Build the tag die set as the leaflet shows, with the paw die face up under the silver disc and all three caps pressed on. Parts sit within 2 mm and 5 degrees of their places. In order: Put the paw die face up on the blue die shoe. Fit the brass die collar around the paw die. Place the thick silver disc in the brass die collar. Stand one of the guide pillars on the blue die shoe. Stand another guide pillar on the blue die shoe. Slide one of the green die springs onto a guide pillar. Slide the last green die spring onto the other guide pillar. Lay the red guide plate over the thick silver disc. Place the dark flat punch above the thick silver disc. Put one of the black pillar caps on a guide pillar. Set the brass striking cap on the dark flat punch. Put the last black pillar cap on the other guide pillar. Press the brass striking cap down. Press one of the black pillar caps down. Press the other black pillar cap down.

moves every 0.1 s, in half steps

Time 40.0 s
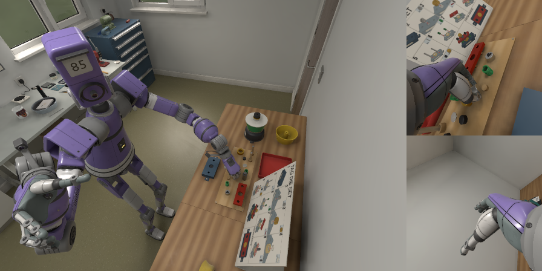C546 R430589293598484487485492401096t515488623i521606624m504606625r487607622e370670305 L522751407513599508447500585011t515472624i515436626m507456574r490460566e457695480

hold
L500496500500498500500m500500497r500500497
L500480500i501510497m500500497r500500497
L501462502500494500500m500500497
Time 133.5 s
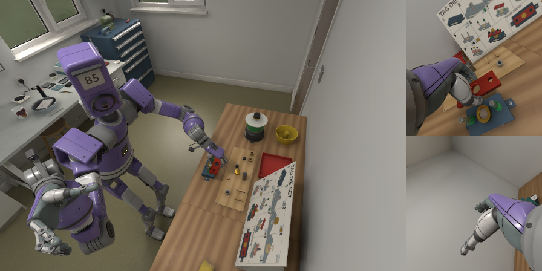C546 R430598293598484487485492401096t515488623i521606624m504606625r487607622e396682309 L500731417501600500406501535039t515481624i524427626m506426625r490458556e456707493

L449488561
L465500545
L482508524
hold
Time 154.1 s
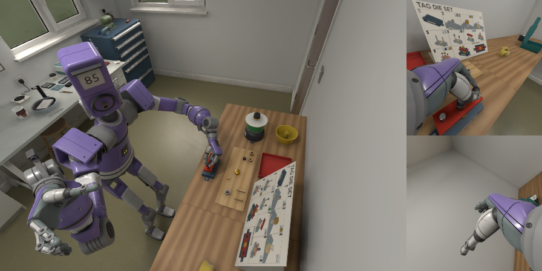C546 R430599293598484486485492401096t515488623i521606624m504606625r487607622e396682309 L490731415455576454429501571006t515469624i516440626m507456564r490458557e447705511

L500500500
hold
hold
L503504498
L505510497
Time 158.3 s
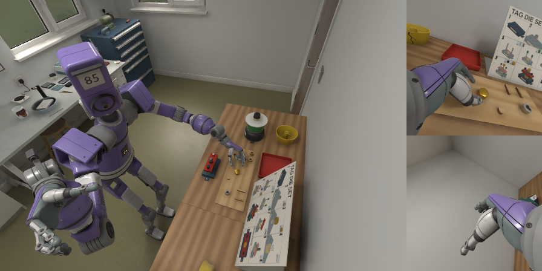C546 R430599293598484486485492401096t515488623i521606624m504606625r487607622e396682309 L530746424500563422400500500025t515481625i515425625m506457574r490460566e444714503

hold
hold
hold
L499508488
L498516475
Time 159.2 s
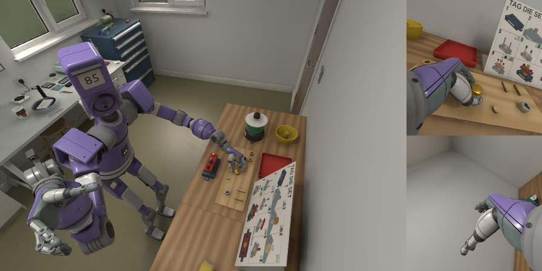C546 R430599293598484486485492401096t515488623i521606624m504606625r487607622e396682309 L530751416500563422400500501025t515481625i515425625m506457574r490460566e444717498

L499508491
hold
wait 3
Lt500494500i500505500
hold
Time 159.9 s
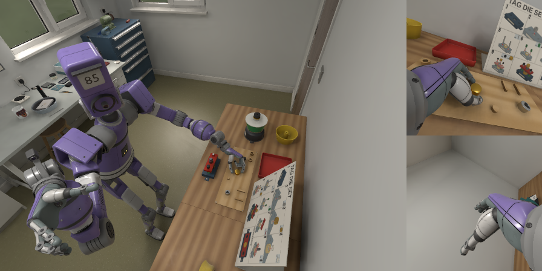C546 R430599293598484486485492401096t515488623i521606624m504606625r487607622e396682309 L530752416500563422400500500023t515480625i515426625m506457574r490460566e444718496

Lt500495500i500505500
Lt500495500i500505500
Lt500495500i500505500
Lt500495500i500503500
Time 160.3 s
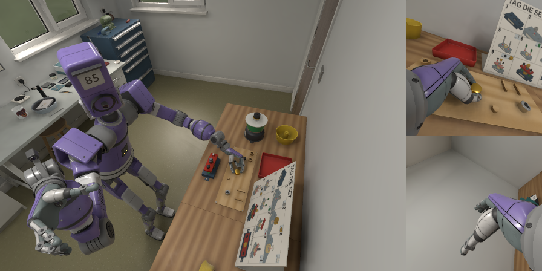C546 R430599293598484486485492401096t515488623i521606624m504606625r487607622e396682309 L530752416500563422400500500014t515473625i515431626m506457574r490460566e444718496

Lt500497499i500504499
Lt501493498i501508498m500500498r500500498
Lt501491497i501511497m500500497r500500497
Li501510498m500500497
L502488499t501490498i501510498m500500497r500500497
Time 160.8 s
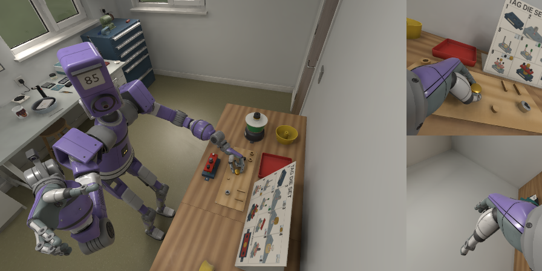C546 R430599293598484486485492401096t515488623i521606624m504606625r487607622e396682309 L530752416500563422400500500013t515473624i515433625m507457572r490460563e444718496

L502468499m500500497r500500497
L486450505m500500497
L462438511m500500497r500500497
L437438518
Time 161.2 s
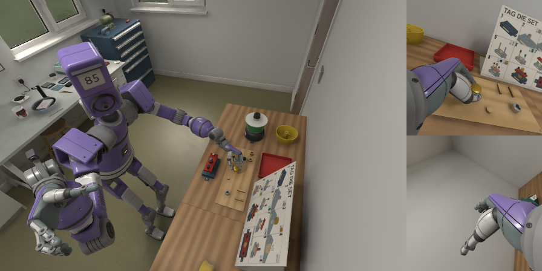C546 R430599293598484486485492401096t515488623i521606624m504606625r487607622e396682309 L526742417500563422400500500013t515473625i515433626m507457568r490460560e442717501

L424442523m500500497r500499497
L416452523
L415456524m500500497e457484561
L415460524m500499498r500499499
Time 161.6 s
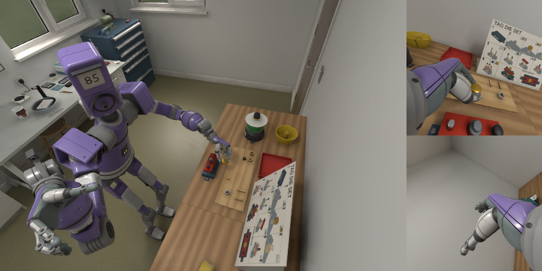C546 R430599293598484487485492401096t515488623i521606624m504606625r487607622e396682309 L509731422501563422400501500013t515473625i515433626m507457565r490459557e433715513

L415464524
L430478518
L450496512
L473506506
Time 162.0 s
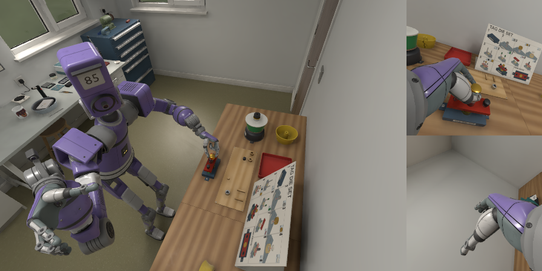C546 R430598293598484487485492401096t515488623i521606624m504606625r487607622e396682309 L494726426500563422400501500013t515473625i515433626m507456563r490458556e424713522

hold
hold
hold
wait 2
L500506500
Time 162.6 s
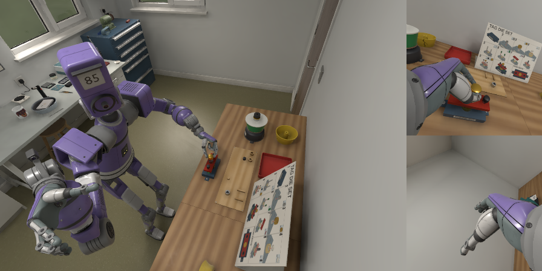C546 R430599293598484486485492401096t515488623i521606624m504606625r487607622e396682309 L493727426500563422400500500013t515473625i515433626m507456563r490458556e423713522

L500512500
L500512500
L500510500
L500512500
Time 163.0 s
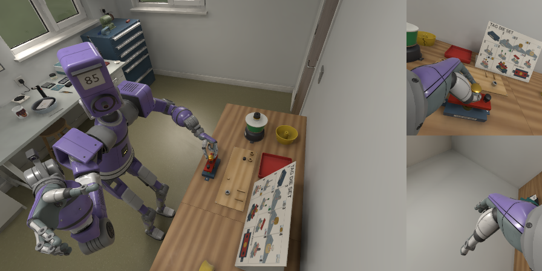C546 R430599293598484486485492401096t515488623i521606624m504606625r487607622e396682309 L493729426500563422400500500013t515473625i515433626m507456563r490458556e422713522

L500514500
hold
Lt500490497m500499499r499499499
hold
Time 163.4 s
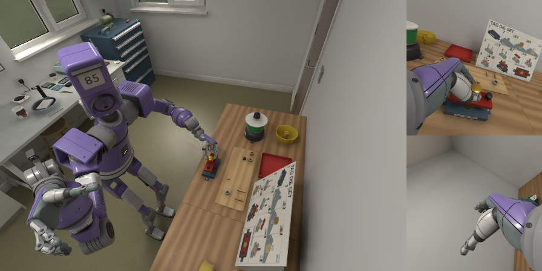C546 R430599293598484486485492401096t515488623i521606624m504606625r487607622e396682309 L493731426500563422400500500013t515473624i515433626m507455563r490458556e421714522

hold
L500502500t500495499i501505499
Lt501500500i500501500m500501501r501501501
Lt501501500i500499500
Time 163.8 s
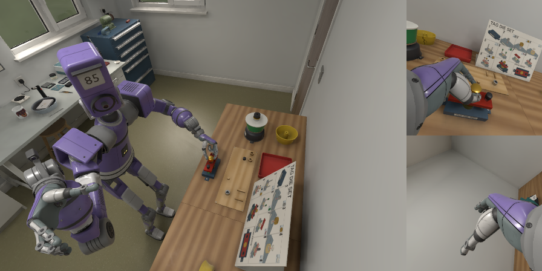C546 R430599293598484486485492401096t515488623i521606624m504606625r487607622e396682309 L493731426500563422400500500015t515474624i515432626m507455563r490457556e421714521

Lt500502500i500498500
L500502500t500502500i500498500
Lt500503500i500497500
Lt500505500i500496500m500500504r500501503
Lm500500506r500501505
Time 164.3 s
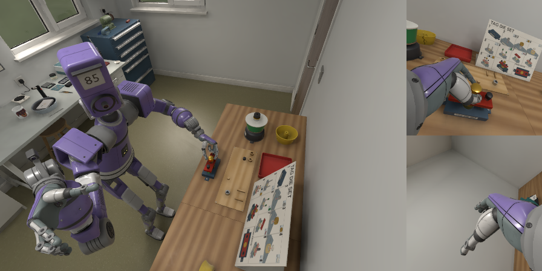C546 R430599293598484486485492401096t515488623i521606624m504606625r487607622e396682309 L493731426500563422400500500020t515477624i515428626m507456564r490458557e421714521

Lm500501507r500501505
L499496503m499500506r500501506
L500482514500498500500m499500504
L506468530500496500500r500500503
